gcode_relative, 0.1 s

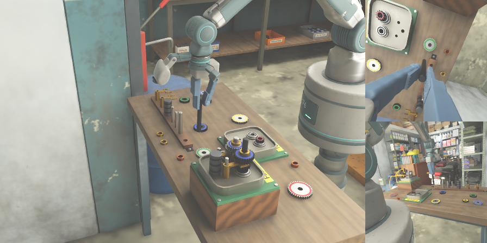R 647 187 963, 2 0 -100, 97 23 2, 14. Base. Camera 846 1301 1567, -11 -85 -51, -99 13 0

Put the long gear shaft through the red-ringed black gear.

G91 G1 X-24.2 Y6.7 Z2.7 A0.0 B0.0 C0.0 S0.0
